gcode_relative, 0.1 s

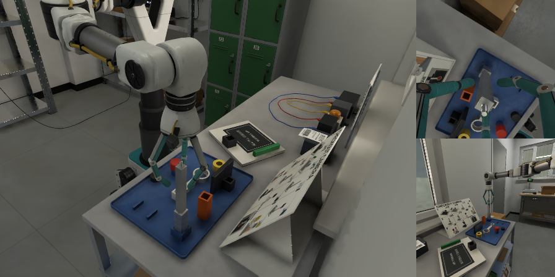R 655 -462 953, 0 0 -100, -100 -7 0, 46, tips 0 -29 199, 25 15 199, -25 15 199. Base. Camera 995 -804 1407, -50 65 -56, 77 64 6

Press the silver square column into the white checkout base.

G91 G1 X-0.2 Y-0.1 Z-16.6 A0.0 B0.0 C0.0 S46.0
